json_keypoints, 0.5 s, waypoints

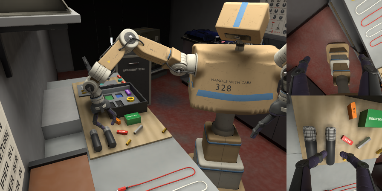R 235 -620 101, -11 19 -98, -48 85 22, 33, tips 0 -27 145, 0 22 145. L 406 59 228, 0 0 -100, 0 -100 0, 126, tips 0 75 146, 0 -74 147. Base. Camera 1051 -323 686, -89 -13 -45, -14 99 -1
{"right": {"points": [248.1, -643.3, 217.8, 247.5, -642.5, 94.9, 222.0, -597.9, 106.6], "thumb": [0.0, -26.9, 145.0], "index": [0.0, 22.4, 145.0]}, "left": {"points": [405.9, 59.1, 348.2, 405.6, -13.8, 228.0, 405.8, 132.3, 228.3], "thumb": [0.0, 74.6, 146.0], "index": [0.0, -74.0, 146.6]}, "base": [0.0, 0.0, 0.000]}

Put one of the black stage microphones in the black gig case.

{"right": {"points": [248.1, -642.6, 218.9, 250.7, -647.3, 94.7, 219.1, -592.0, 109.1], "thumb": [0.0, -31.5, 146.2], "index": [0.0, 30.5, 146.4]}, "left": {"points": [405.7, 58.8, 348.2, 405.6, -13.9, 228.0, 405.7, 132.2, 228.4]}, "base": [0.3, 0.0, 0.000]}
